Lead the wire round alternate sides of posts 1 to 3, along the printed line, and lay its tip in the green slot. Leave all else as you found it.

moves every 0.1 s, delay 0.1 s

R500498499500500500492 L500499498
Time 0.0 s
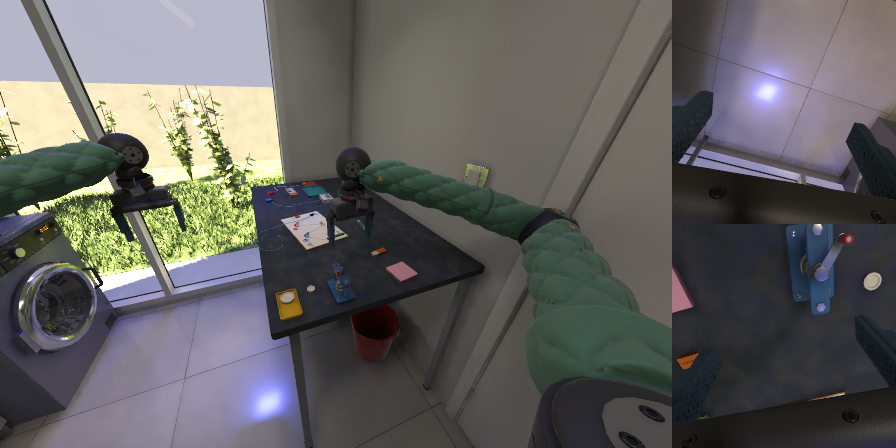C528 R510589390500600500411500455110e629568368 L377581383500600500411500455110e327543267

R495500503500499500500
R488503509500498500478
R478508517500496500500 L499499499
R469511526500495500484
R462515533501494500500
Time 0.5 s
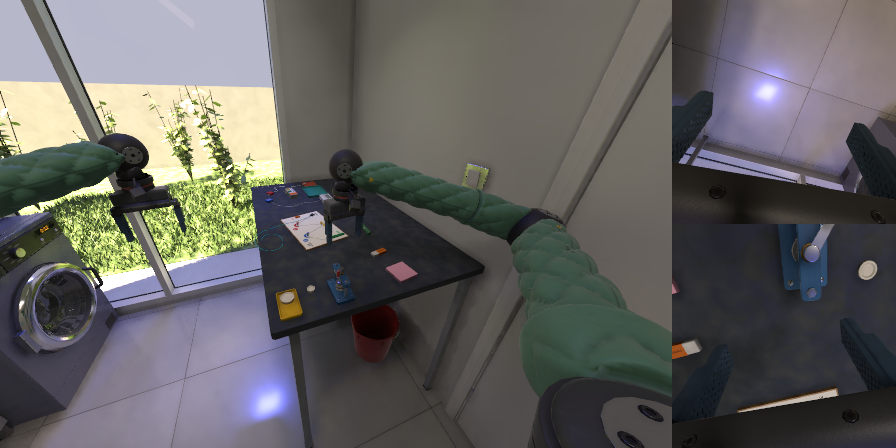C528 R502593398500600499413500451072e621571373 L377581383500600500411500455110e327543267

R457516537501493500487
R455518539501493500500
R453518540501493500489
R453518541501493500500e445507520
R453518540501493500492
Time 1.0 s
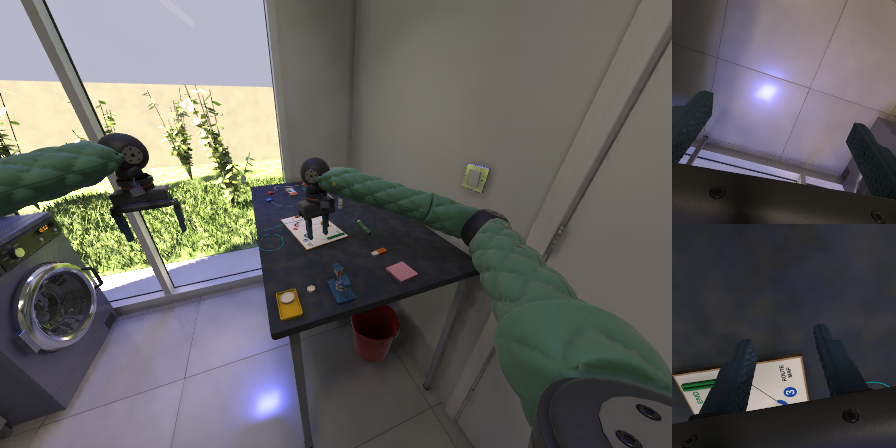C528 R482601416500600499419500441048e602575381 L377581382500600500411500455110e327543267

R453518541501493501500
R454518540501493501494
R453517541501493501500
R453517541501494500497
R454517541501494500500
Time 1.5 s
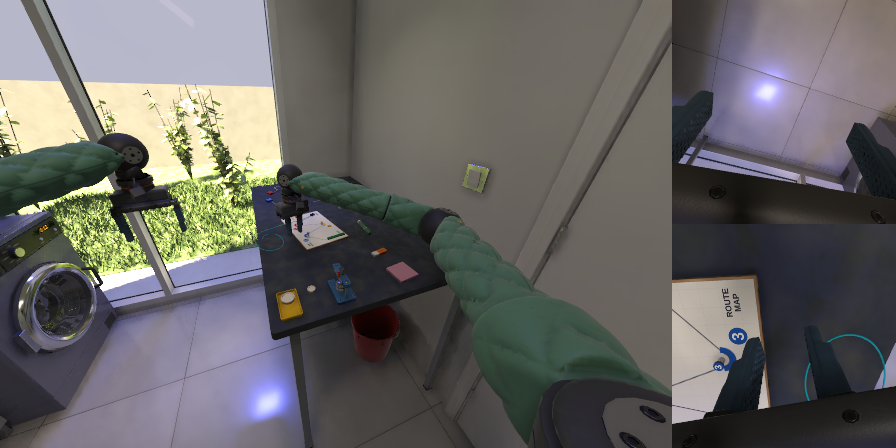C528 R458612437500600499427499432031e576577388 L377581382500600500411500455110e328543266

R456517539502495500500
R460515535502495501500
R466512530502496501500
R475508524501497501500
R481506517501498501497
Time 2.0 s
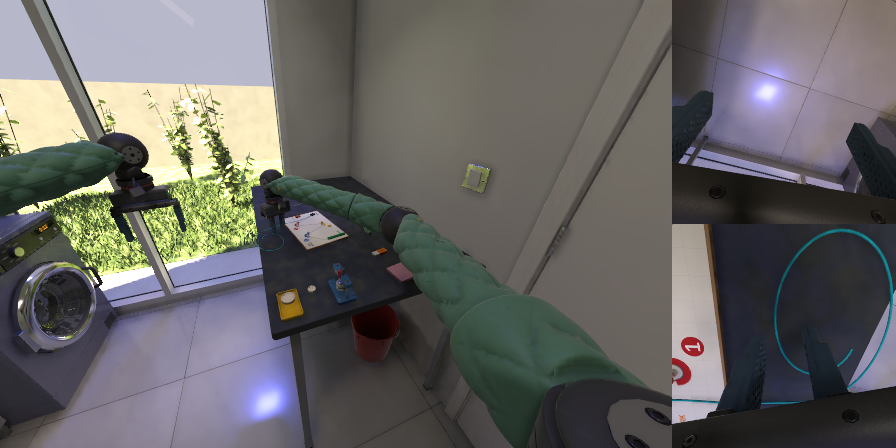C528 R436621457500600499433499426031e544576389 L378581382500600500411500455110e328543266

R491503509501499500497
R497500503501499500497
hold
hold
hold
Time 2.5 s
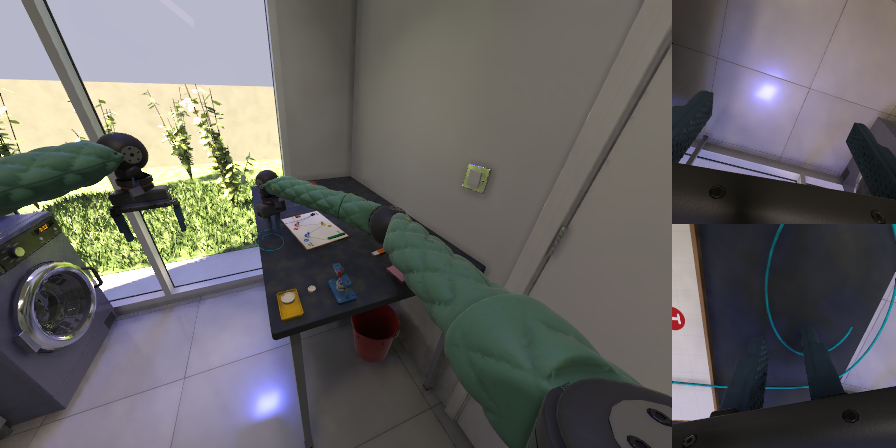C528 R434622459500600500434500425028e540576389 L377581382500600500411500455110e328543266

R500499499
hold
hold
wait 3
R502497499
hold
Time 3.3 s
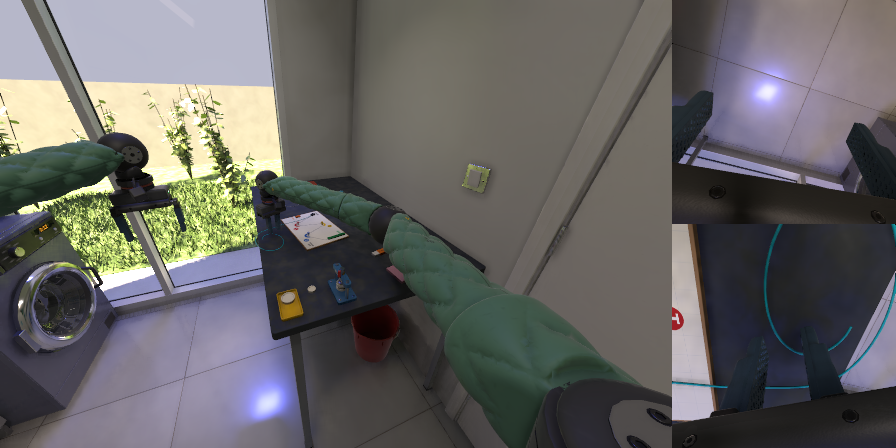C528 R433622459500600500434500425028e540576389 L378581382500600500411500455110e328543266

R502497499
hold
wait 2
R505503499
R509508499
R509511500
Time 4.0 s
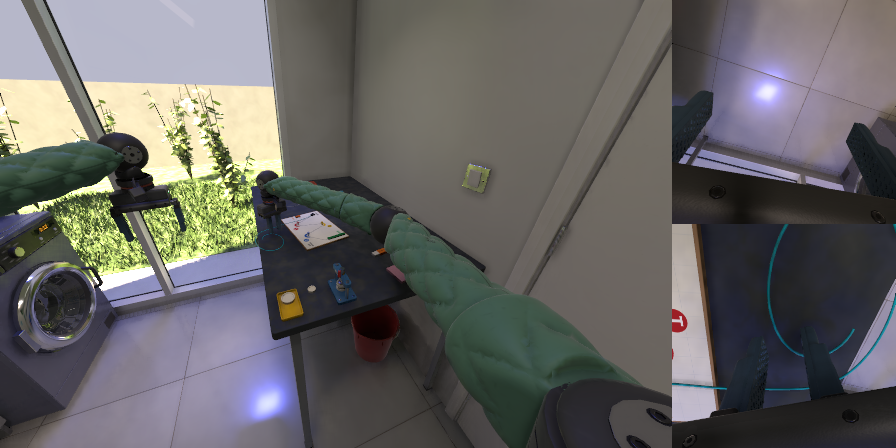C528 R435623459500600500434500425028e541576389 L378581382500600500411500455110e328543266

R505511499
R502508499
R501505499 L501498499
R500501499
hold
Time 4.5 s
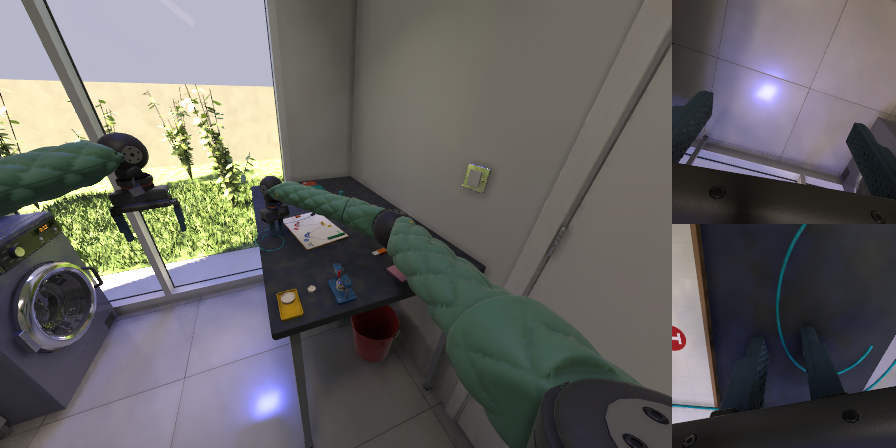C528 R436628459500600500434500425028e543579389 L378581382500600500411500455110e328543266

R501499499500500500472
hold
hold
hold
hold
hold
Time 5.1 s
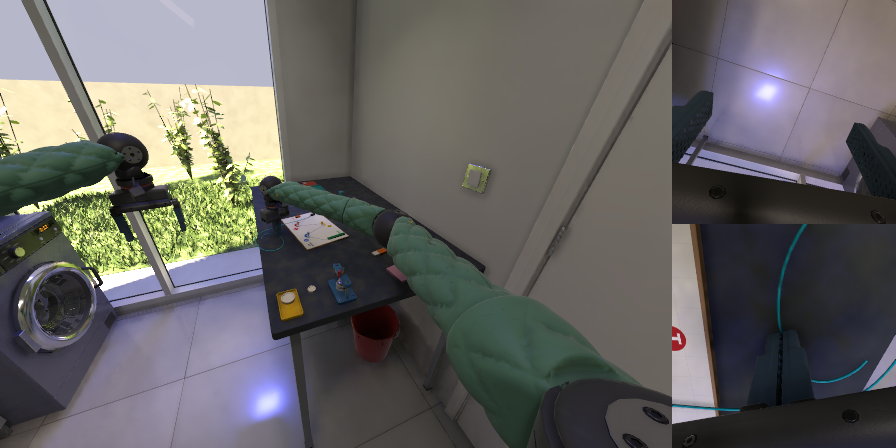C528 R436628459500600500434500425001e543579389 L378581382500600500411500455110e328543266

R500496499
R501493499500502500500
R502489500500507500500
R505488501500514500500
R508486503501523501500
R511485505501532500500
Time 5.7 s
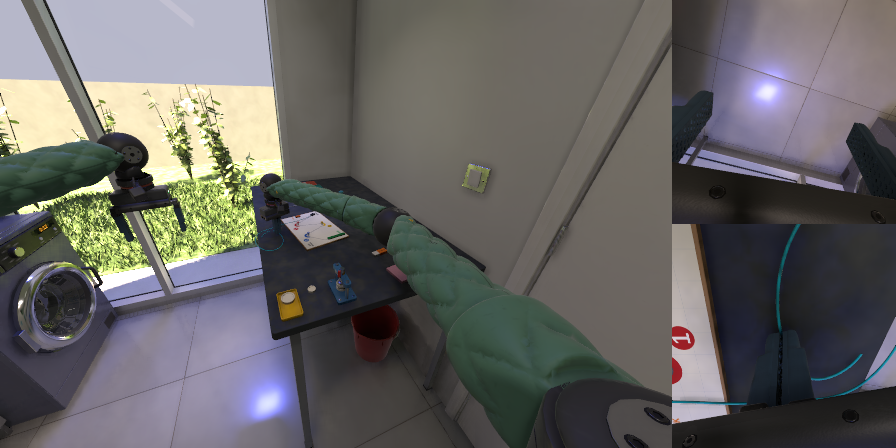C528 R437625460500600500427500432001e543577389 L378581382500600500411500455110e328543266

R516485508500539500500
R520487509500542500500e498505499
R524490510500543500500e501507499
R525492511500545501500e502505500
R527493513500546500500
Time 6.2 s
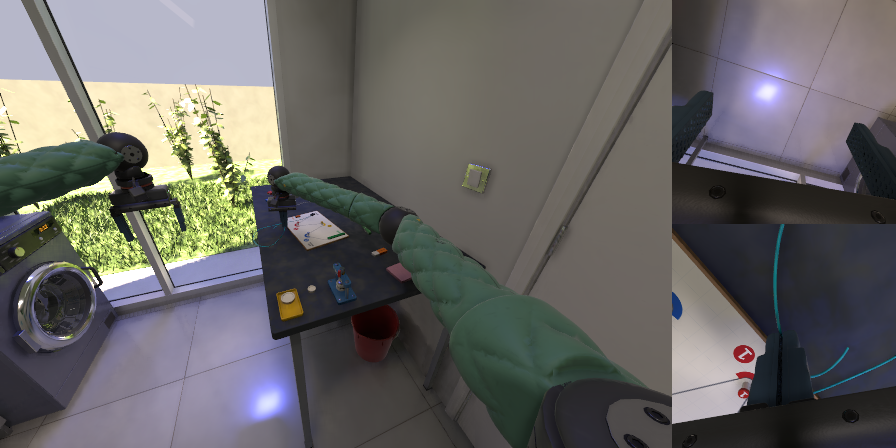C528 R446618465500600500400500501001e550577390 L377581382500600500411500455110e328543266

R528497514500544500500
R529498516500545500500
R530500518500544500500
R533502521500542500500
R538503525500540500500
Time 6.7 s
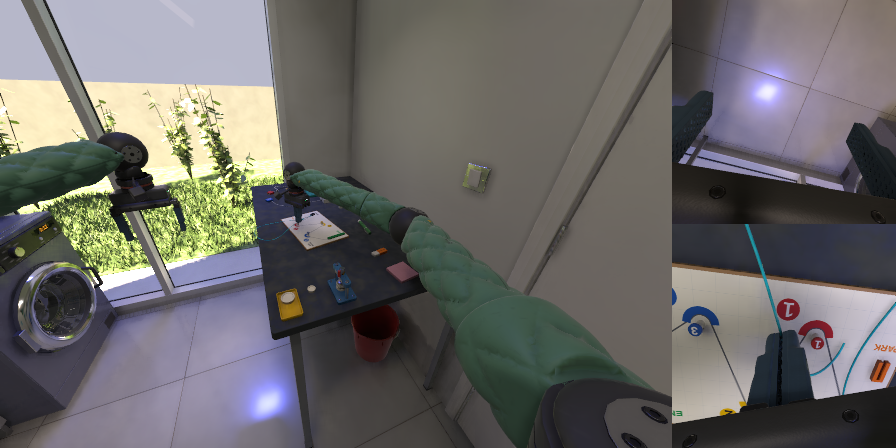C528 R459617472500600500426500567001e555578390 L377581382500600500411500455110e328543266

R541505528501537500500
R543508529501535500500
R543512524500536500500
R542512516500539500500
R539507503501542500500
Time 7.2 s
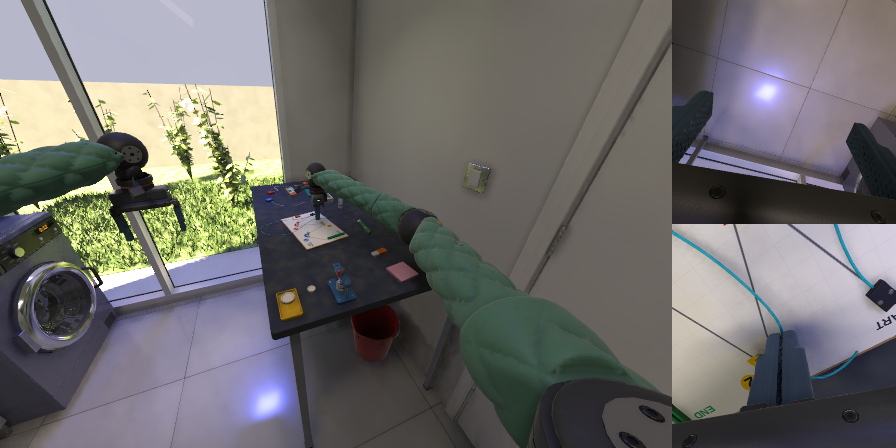C528 R480622487500600500485500599001e562579389 L377581382500600500411500455110e328543266

R535501488501544500500e524517495
R529498474500544500500e530519492
R525498463500545500500
R516495455500544500500
R507493450499540500500
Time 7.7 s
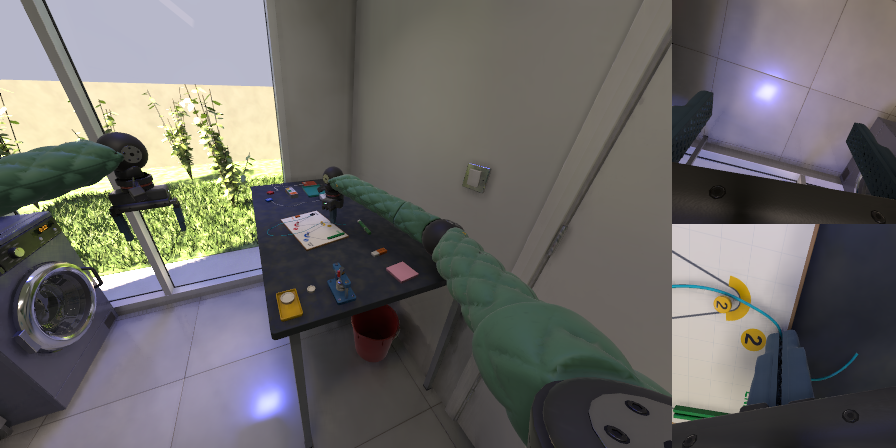C528 R497624479500600501559500580001e582586385 L377581382500600500411500455110e327543266

R498492447499535500500
R491492448499530500500
R482491450499526500500
R475490453499523500500e497500501
R467490458499522500500e488493506
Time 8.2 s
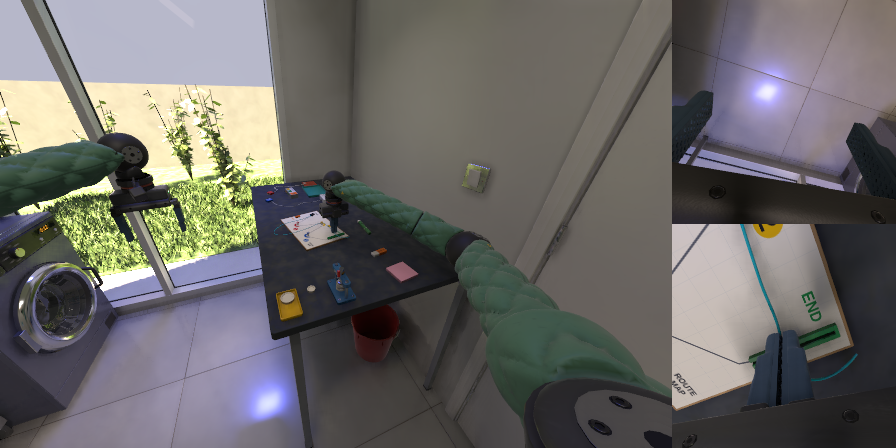C528 R496621454500600501595500532001e596592380 L377581382500600500411500455110e327543266

R461489465499524500500e480486510
R454490475499525500500e465491513
R450491484500525500500e456497513
R447496494499526500500e450496513
R449498503499526500500e448490513
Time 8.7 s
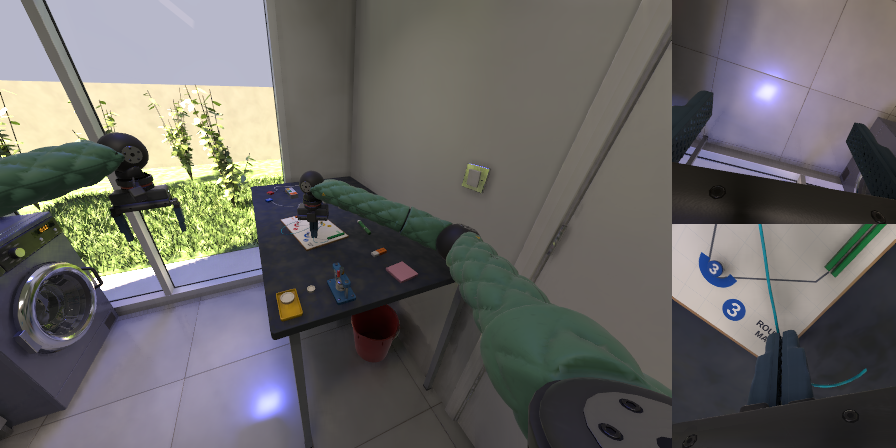C528 R475617439500600500599500489001e586588384 L377581382500600500411500455110e327543267

R450500511500525500500e444493511
R453504514501523500500
R462513508501516501500
R474522498500509501500 L501498499
R490521491500501500500
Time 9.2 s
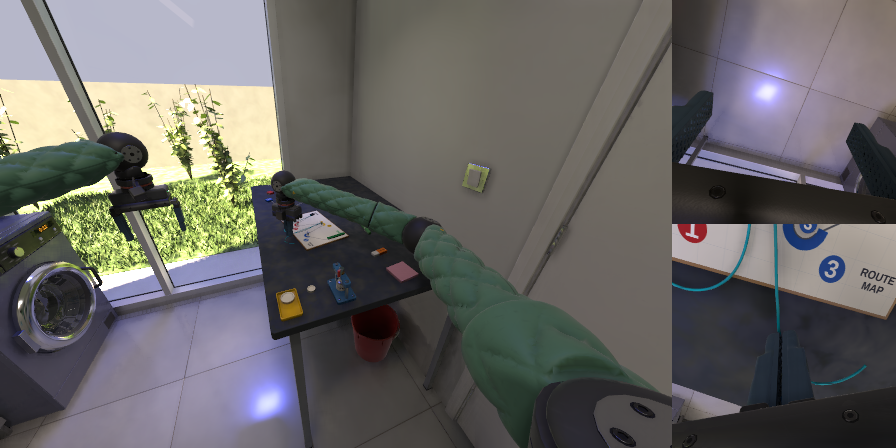C528 R451619443500600500587500450001e564585388 L377581382500600500411500455110e328543266

R498513488501496500540
R502505491501496501540
R501501495500498501540
R501499499500500500522
L500499499
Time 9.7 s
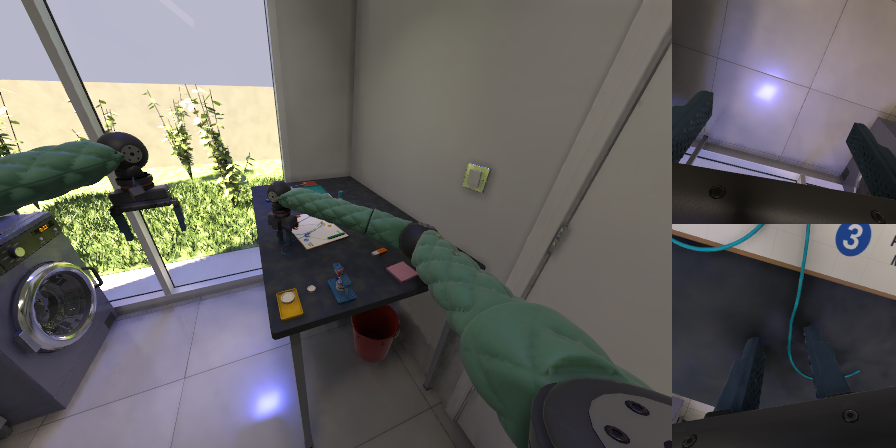C528 R448626440500600500587500451041e563589387 L377581382500600500411500455110e328543267

R500499500500500500500 L500499499
R500498499
hold
hold
R501498499
hold
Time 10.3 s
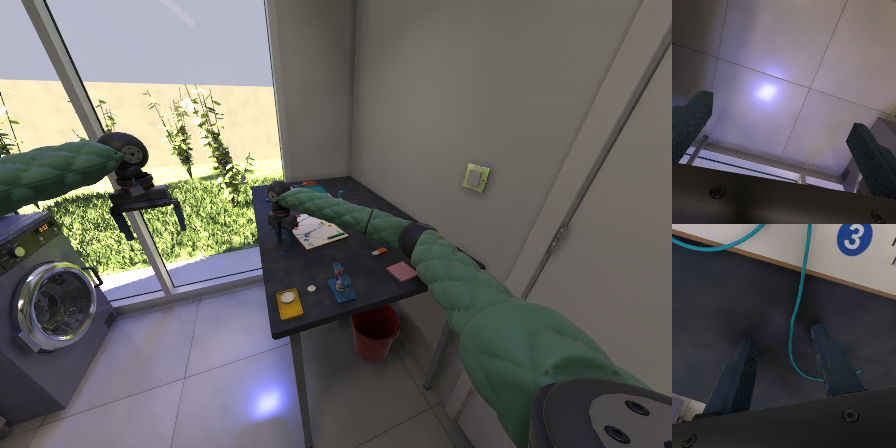C528 R448626440500600500587500451044e563589387 L377581382500600500411500455110e328543266

R500498499500499500497
R499498497500494500497
R499498494500488500500
R498498490500480500500
R498498488500474500494
R498498485500467500500
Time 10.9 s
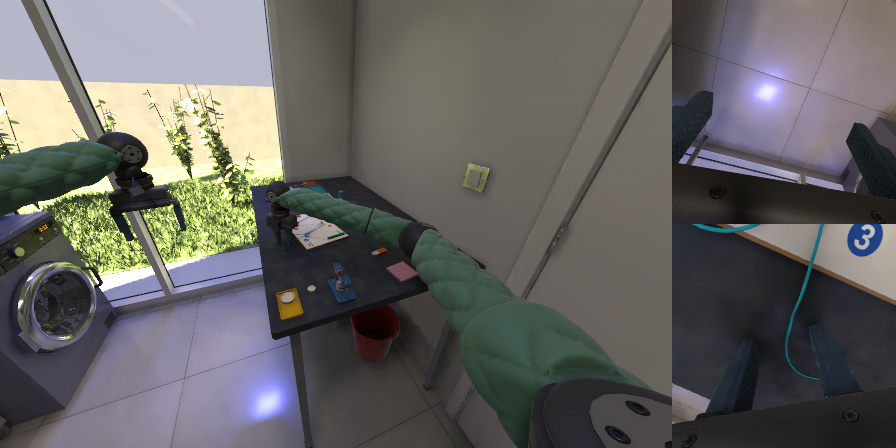C528 R448626438500600500594500466041e563588387 L377581382500600500411500455110e328543266

R498498483500462500496
R500498482500461500500
R502498482500463500500
R503499485500468500500
R503499488500474500497
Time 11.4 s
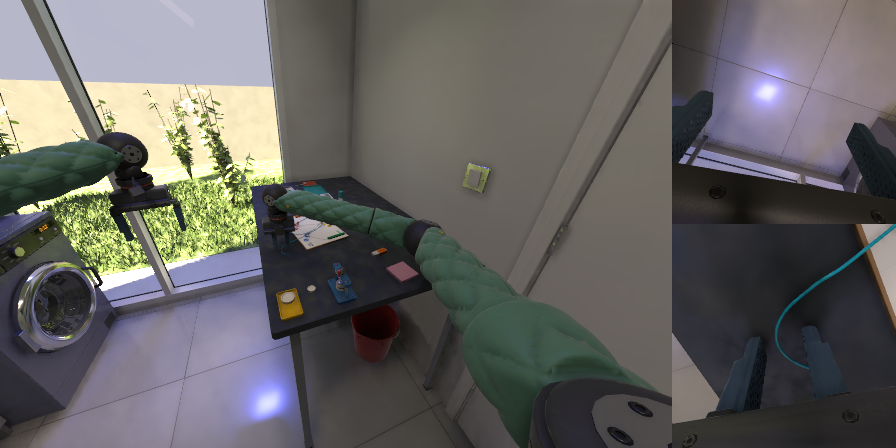C528 R447626430500600500595500530031e566586388 L377581382500600500411500455110e328543266

R503499492500482500500
R503499493499488500500
R502501496499494500500
R501503498500498500472
R500503499
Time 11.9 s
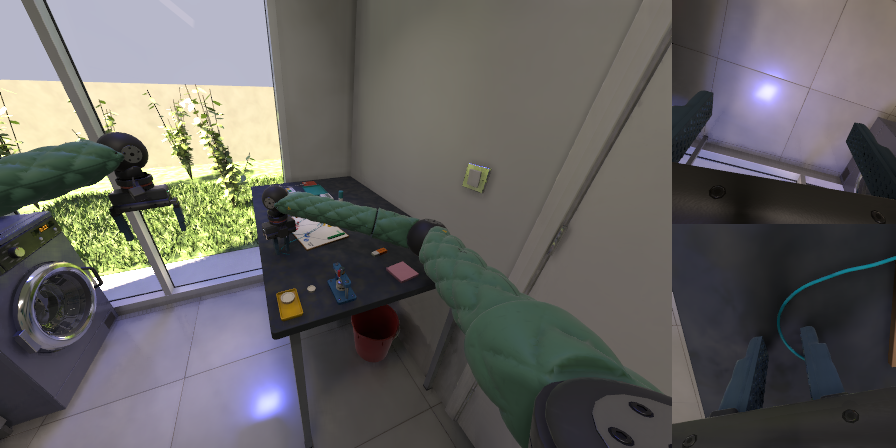C528 R449626426500600500582500557028e569586388 L377581382500600500411500455110e328543267

hold
hold
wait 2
R500498499
R500496499500500500522
hold
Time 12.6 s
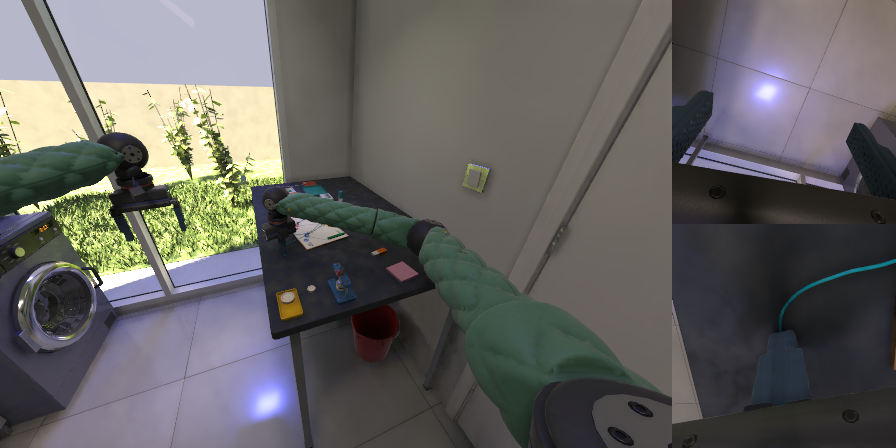C528 R448627426500600500582500557000e568586388 L377581382500600500411500455110e328543267

L501498499
hold
R501498499
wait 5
R500498499
hold
hold
hold
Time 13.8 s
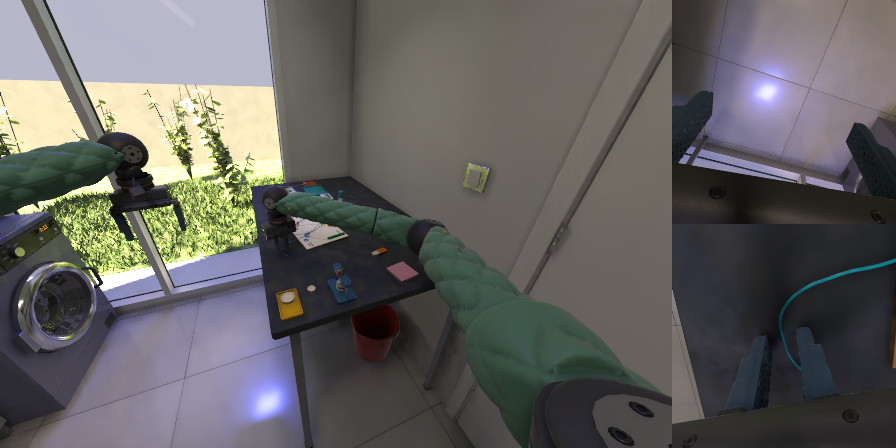C528 R448626426500600500582500557022e568586388 L377581382500600500411500455110e328543267

R499500499500501500500
R499501500500502500500
R499502500
R500501500
R501501499
R501500499
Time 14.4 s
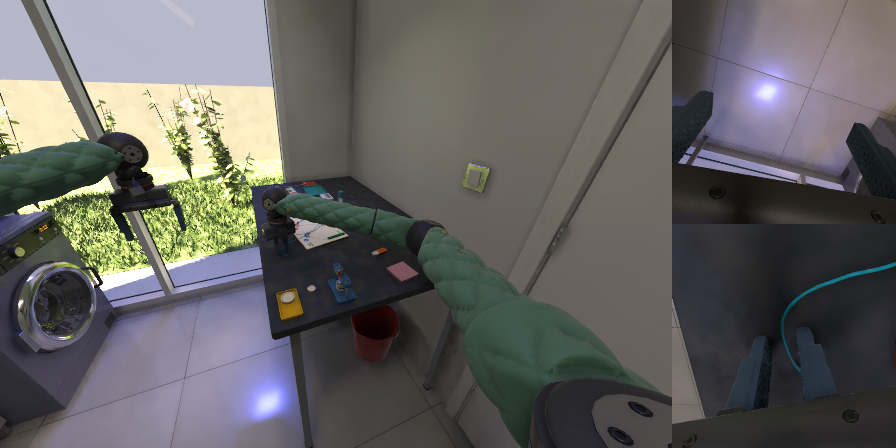C528 R448628426500600500583500556022e568586388 L377581382500600500411500455110e328543267

hold
hold
R501500499500500500478
hold
hold
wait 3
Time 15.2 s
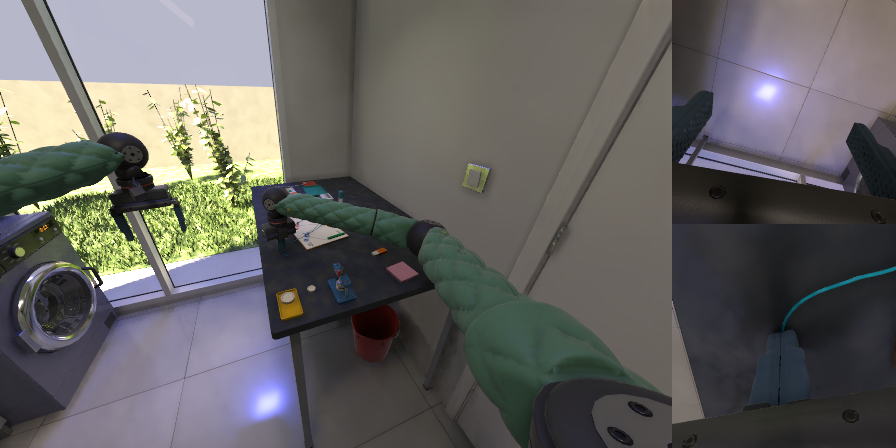C528 R448628426500600500583500556000e568587388 L377581382500600500411500455110e328543267

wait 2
R500497499
R500494498500499500500
R499490493500495500500
R497488485500491500500
R494486475500490500500
R491486467500492500500
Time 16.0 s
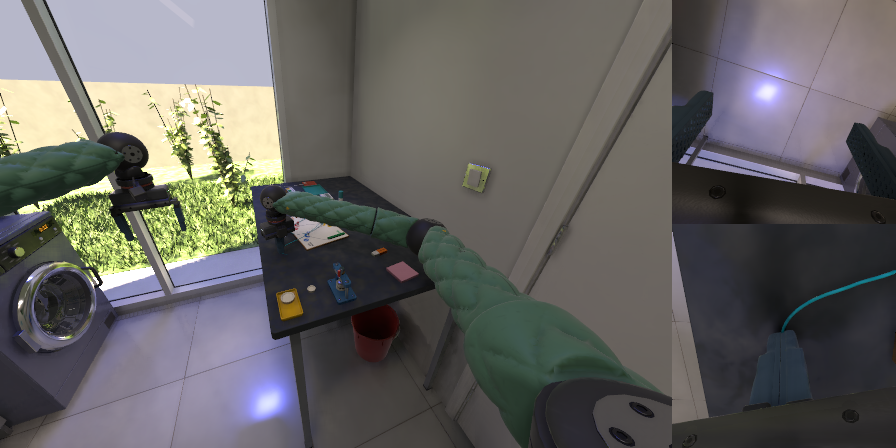C528 R447625424500600500579500561000e568585388 L377581382500600500411500455110e328543266

R490487464500500500500
R490490466500508500500
R493493474500511500500
R496495483499510500500
R499497492499506501500
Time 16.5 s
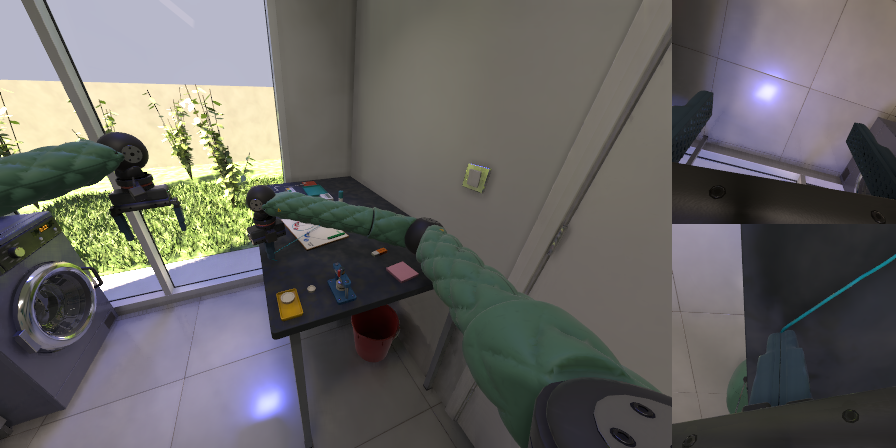C528 R443620407500600501582499558000e566585388 L377581382500600500411500455110e328543267

hold
hold
hold
hold
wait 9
R503498499500494500500
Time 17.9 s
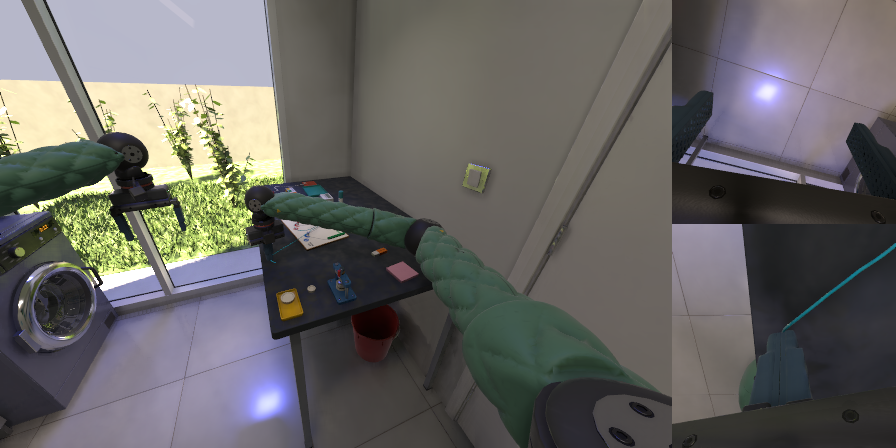C528 R442619406500600500584500555000e566586388 L377581382500600500411500455110e328543267

R507499499500486500500
R511499499500478500500
R514499500500471500500
R518499501500465500500
R521500502500462500500
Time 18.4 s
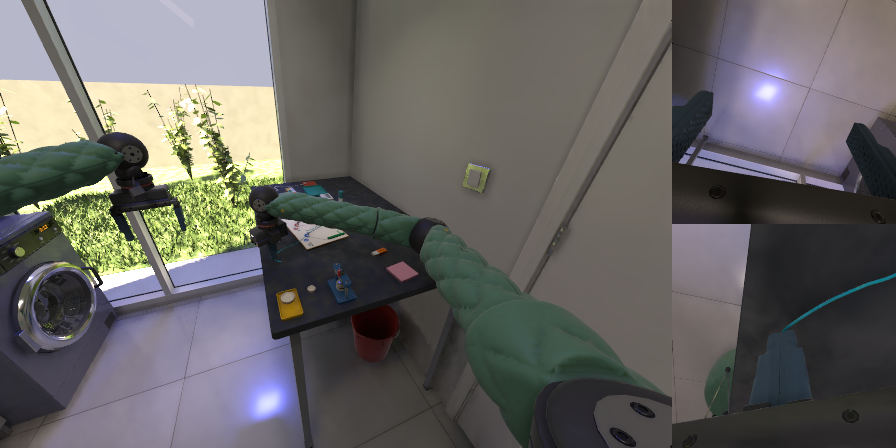C528 R446620406500600500564500577000e570584388 L377581382500600500411500455110e328543267

R525500505500461500500
R527500508500460500500
R529500513500460500500
R530501517500461500500
R531502523500464500500
